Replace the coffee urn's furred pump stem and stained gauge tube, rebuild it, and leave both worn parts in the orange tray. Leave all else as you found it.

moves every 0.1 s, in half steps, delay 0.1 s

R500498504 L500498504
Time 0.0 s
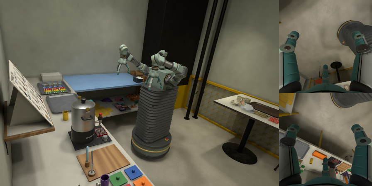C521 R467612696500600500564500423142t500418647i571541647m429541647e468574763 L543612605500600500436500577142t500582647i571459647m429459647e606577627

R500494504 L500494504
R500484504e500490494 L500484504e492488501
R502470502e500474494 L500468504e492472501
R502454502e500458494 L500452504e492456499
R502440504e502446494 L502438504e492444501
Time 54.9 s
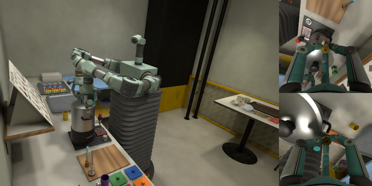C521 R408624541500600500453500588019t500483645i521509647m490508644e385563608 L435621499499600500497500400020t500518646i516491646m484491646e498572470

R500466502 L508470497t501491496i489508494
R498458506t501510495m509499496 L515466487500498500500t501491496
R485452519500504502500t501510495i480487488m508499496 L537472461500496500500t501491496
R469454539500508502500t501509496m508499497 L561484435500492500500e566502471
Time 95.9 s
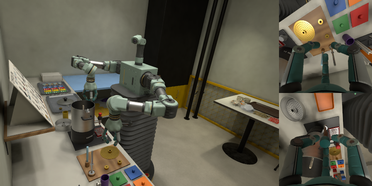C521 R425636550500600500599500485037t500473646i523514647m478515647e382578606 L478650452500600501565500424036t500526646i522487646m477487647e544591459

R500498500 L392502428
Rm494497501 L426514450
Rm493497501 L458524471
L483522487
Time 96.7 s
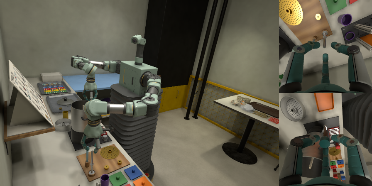C521 R425636551500600500599500486038t500473646i523514647m477514647e382578606 L460653440500600500565500424036t500526646i522487646m477487647e527592460

Rm493498500
L498498502
L496498504
hold
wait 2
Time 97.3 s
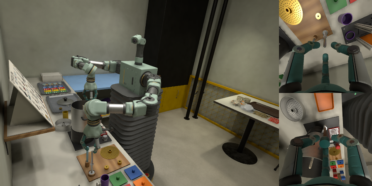C521 R425636551500600500599500486038t500473646i523514647m477513646e382578606 L459653440500600500565500424036t500526646i522487646m477487647e527592460

Rm492498501
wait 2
Rt500504500i495497500m501498501 L500512502t500495500i496502500m505503500
Rm503498501 L498528504
Rt500504500 L498552504
Rt500504501i495497500m504496500 L498568506t500497499i496502499m505503498
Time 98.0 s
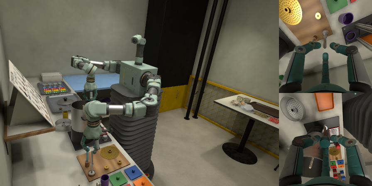C521 R425636550500600500599500485030t500477646i519511647m480513647e382578606 L459657440500600500565500424027t500521646i519489646m482489647e526595460

Rt500504501i495497500m504496500 L498564504498500500500t500491496i489507495m512507494
Rt500499500i495497500m504496500 L500548504t500500501i499500500m499500500
Rt500506497i493496496m507495496 L500526504t500502501
R500498504500496500500t500516492i481489488m519488488 Li505497503m494496503
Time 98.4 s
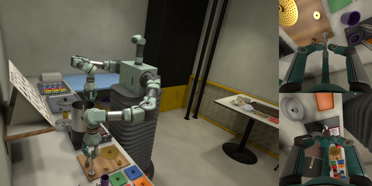C521 R425636550500600500599500485026t500478647i517510648m482511648e382578606 L459666440500600500565500424019t500519646i515491645m485492645e526600461

R500498504500474500500t500524487i472484479m528483480
R500496504500448500500t500519491i477487485m523487486
R500496504500418500500
R500496504500400500500i479485486m524489486
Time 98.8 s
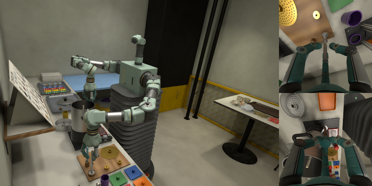C521 R425636550500600500600500507023t500481646i514512646m481507646e382577606 L458667440500600500565500424024t500520646i517490647m483490647e526600461

R500496502500388500500t500519490i478481483m529490483
R500494502498386500500t500522489i478477481m534492480
R502494500500392500500t500524486i477474478m538493476
R502494502500406500500
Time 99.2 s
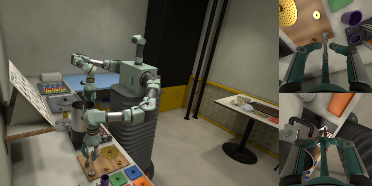C521 R425636550500600500577500563022t500481646i513512646m481507646e383572607 L458667440500600500565500424024t500520646i518490647m483490647e526600461

R502494502500436500500t500521488i477477480m534492479
Rt500522488i473478479
Rt500523487i470479477m531487479
Ri468480476
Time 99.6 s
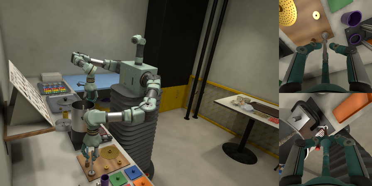C521 R425636550500600500557500582022t500481645i518509646m486511645e383571606 L459667440500600500565500424024t500520646i518490647m483490647e526600461

Rm529486479 L500496504
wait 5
Rt500512494i482489490m516493491 L500496506t500496500i496503500m504503500
Rt500501500i499500500m501500500
Rt500498500i501501500m499501500 Lt500496500i495503500m504503500
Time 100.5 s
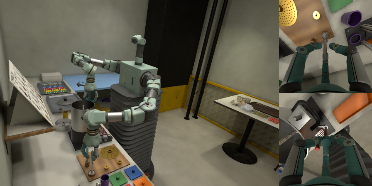C521 R425636550500600500556500583023t500481646i518509647m485511646e383570606 L459667440500600500565500424021t500519646i516491647m484491647e526600461

R498496506t500498500i502501500m498501500 Lt500496500i495503500m505503500
Rt500497499i503501499m498501499 Lt500496500i495502500m505502500
Rm499501499 L500496502t500496500i495503500m505503500
Ri502500500 Lt500496501i495503500m505503500
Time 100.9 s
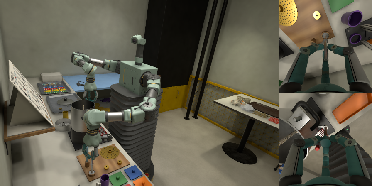C521 R425636550500600500557500582030t500477646i521511646m482512646e383570607 L458667440500600500565500424009t500514646i511494647m489494647e526600461

Rt500501500 Lt500498500i497502499m501501499
Rt500501500 Lt500496498i493504496m507504496
Lt500491494i487507491m513507491
Lt500489493i486508490m515508490
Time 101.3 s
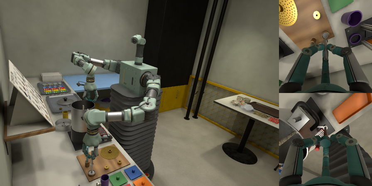C521 R425636550500600500557500582031t500477645i522511647m481513646e383570607 L458667440500600500565500424006t500512647i509495647m491495647e526600461

Lt500492495i489506493m512507493
Lt500492496m511506494
hold
R500494504
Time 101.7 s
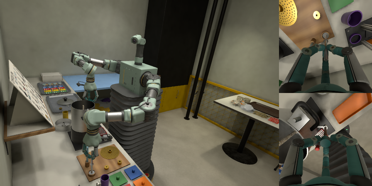C521 R425636550500600500557500582031t500477645i522511647m482513646e383570607 L458667440500600500565500424005t500512646i508496646m491495646e526600461

R500486504
R500478502
R500474502
R500476502500518500500
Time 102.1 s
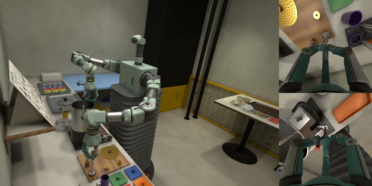C521 R425634550501600500557500582031t500477645i522511647m482513646e383569607 L458667440500600500565500424005t500512646i508496646m491495646e526600461

R500484504500550500500i500501500m499500500
R500492504500590500500t500499501m498500501 L502492504
R500496504500622500500t500498501i500502500m497500501 L502488504
R500498504500634500500 L500476504
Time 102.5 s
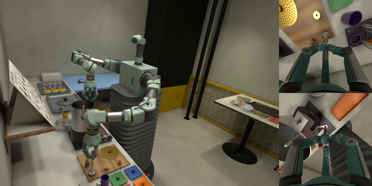C521 R425632550500600500579500562032t500477646i522511647m481513646e383570607 L459667440500600500565500424005t500512646i508496646m491495646e526600461

R502498504500630500500 L500464502
R502498502500602500500t500499500m499500500 L500450502
R502498504500562500500m499500500 L500440502
L502440504
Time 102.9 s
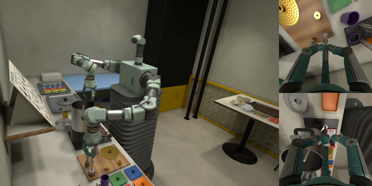C521 R425632550500600500600500499034t500475646i522513647m479513646e383574607 L458661440500600499565500424005t500512646i508496646m491495646e527596460

R500498504 L502446504
L502460504
hold
Li490505494m511507493
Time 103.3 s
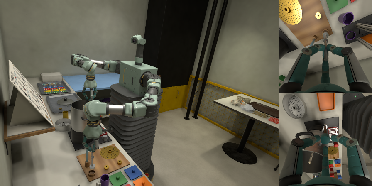C521 R425632550500600500600500492035t500475646i522513647m478513647e383574607 L459654440500600499565500424005t500512646i508496646m491495646e527592460

hold
hold
Rt500504500i495498500m504498500
hold
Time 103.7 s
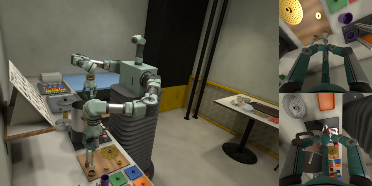C521 R425632550500600500600500492035t500475646i522513647m478513647e383574607 L459653440500600500565500424005t500512646i508496646m491495646e527592460

Rt500504500i495497500m504498500
Rt500501500i498498499m502499499 Lt500491496i489506494m512508493
Rt500505498i493495497m507496497 Lt500491495i489506493
Rt500501500i497498499m502499499 Lt500490495i488507493m512508492
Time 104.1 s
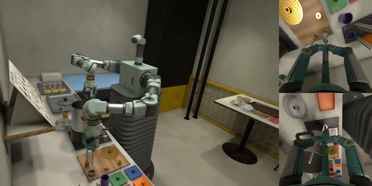C521 R425632550500600500600500492025t500479646i517510646m482510646e383574607 L459653440500600500565500424005t500512646i508496646m491495646e527592460

Rt500505498i492496497m507496497
Rt500509496i489494494m511494494 L500496504m513508492
R500498502500510500500t500500501i500500501m500500501 Li487507492
R500498502500526500500t500496503i507504504m494503504 Lt500489495
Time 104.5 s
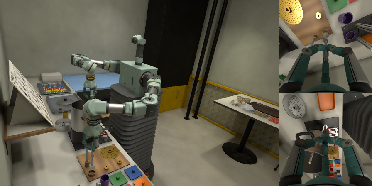C521 R425632550500600500600500492006t500487643i508504642m491505642e383574607 L459653440500600500565500424005t500512646i508496646m491495646e527592460

R500498502500554500500i509505505 Lt500489494m514509491
R502498502500586500500
R502498504500614500500 Li486508491
R502498504500630502500 Lt500489494
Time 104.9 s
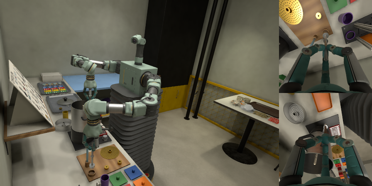C521 R425632550500600500592500461021t500481647i516509647m484509647e383577606 L459653440500600500565500424004t500512646i508496646m491495646e527592460

R500498504500636502500 Lt500488494m515510490
R500496502500636500500
R500498502500622500500
R500496502500598500500e503560488 Le490502501
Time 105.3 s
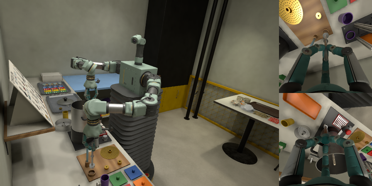C521 R425632550500600500541500409022t500481647i516509647m484509647e383583605 L459653440500600500565500424004t500512646i508496646m491495646e527592460

R500500502500566500500e507568483
R502506504
R500510504
R500512504
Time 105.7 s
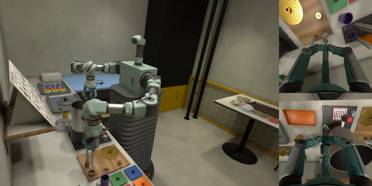C521 R425632550500600500506500400022t500481647i516509647m484509647e383592603 L459653440500600500565500424004t500512646i508496646m491495646e527593460

R502510504500484500500
R500508504500452500500i501501500
R500506504500414500500t500500499
R500506504500382500500
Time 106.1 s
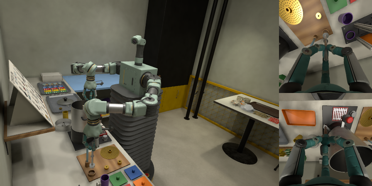C521 R425633550500600500518500402022t500481647i515510646m483509647e383591604 L459653440500600500565500424004t500512646i508496646m491495646e527592460

R500506502500362500500i502500501m501501500
R500506504500352500500
R500506504500348500500i503500501
R500506504500348500500t500501501
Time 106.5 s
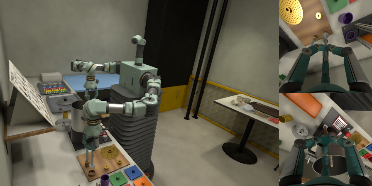C521 R425633550500600500579500439022t500481646i515510646m483508646e382584605 L459653440500600500565500424004t500512646i508496646m491495646e527593460

R500506502500346500500m500502500
R500504502500348500500t500502499i498498499m504499498
R500504504500346500500t500504498i494496498m508496497
R500504504500348500500m507496497
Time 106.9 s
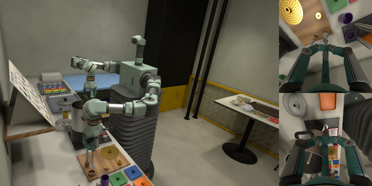C521 R425633550500600500598500518022t500481646i516510646m484509646e383577606 L459653440500600500565500424004t500512646i508496646m491495646e527593460

R500504504500348500500i494496498
R500506502500348500500
R500504502500348500500
R500504502500346500500
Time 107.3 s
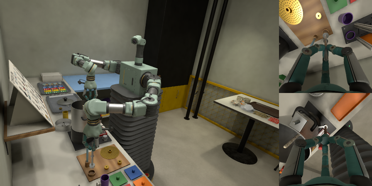C521 R425633550500600500553500585020t500481646i515510646m484508646e383571607 L459653440500600500565500424004t500512646i508496646m491495646e527593460

R500506502500346500500
R500506502500346500500
R500504502500348500500
R500504502500348500500
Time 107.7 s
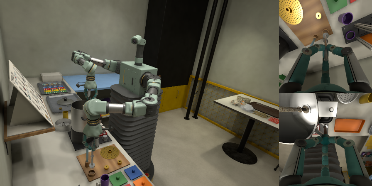C521 R425633550500600500472500596020t500482646i515510646m484508646e384566607 L459653440500600500565500424004t500512646i508496646m491495646e527593460

R500506502500348498500
R500504502500348498500
R500504502500348498500
R500504502500346500500
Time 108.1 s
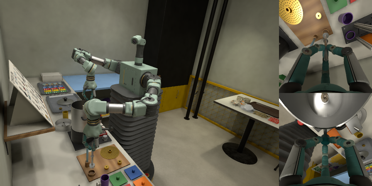C521 R425633550500600500410500544020t500482646i514510646m484508646e385562607 L459653440500600500565500424004t500512646i508496646m491495646e527593460

R502506502500346500500
R502506502500346500500i496495498m508499498
R502504504500348500500m507498498
R500504504500348498500
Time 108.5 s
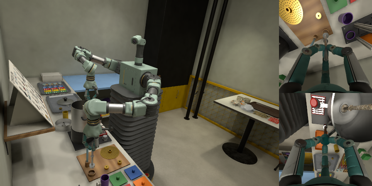C521 R425633550500600500407500462020t500482646i514510646m483508646e387558607 L459653440500600500565500424004t500512646i508496646m491495646e527593460

R500506504500356498500
R500506504500368500500m507498497
R502500504500398500500
R502492504500436500500
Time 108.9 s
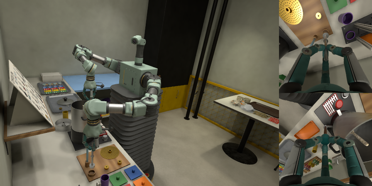C521 R425633550500600500460500408020t500481646i514510646m484507646e388555607 L459653440500600500565500424004t500512646i508496646m491495646e527593460

R500488504502488500500
R500488504500538500500t500504498i495496497m507497497
R502490504500582500500i494496497
R502494506500616500500t500496502i503502501m496503502
